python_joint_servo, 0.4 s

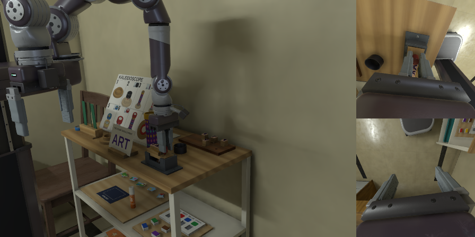R joints -23 15 26 116 0 22 24, 344 -65 290, 0 0 -100, 0 100 0, 94. L joints 36 48 41 92 10 -1 121, 311 370 80, 0 0 -100, -23 -97 0, 18. Torso joints 879. Base. Camera 938 -407 459, -57 78 -27, 81 58 -5
right.servo_j([-0.410, 0.267, 0.462, 2.024, 0.000, 0.390, 0.410])
right.gripper.move(0.094)
left.servo_j([0.621, 0.842, 0.714, 1.604, 0.182, -0.023, 2.112])
left.gripper.move(0.018)
torso.move(0.879)
base.move(0.000, 0.000, 0.000)

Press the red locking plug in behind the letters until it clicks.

right.servo_j([-0.410, 0.268, 0.461, 2.023, -0.001, 0.391, 0.411])
left.servo_j([0.622, 0.859, 0.730, 1.573, 0.175, -0.024, 2.117])
left.gripper.move(0.000)
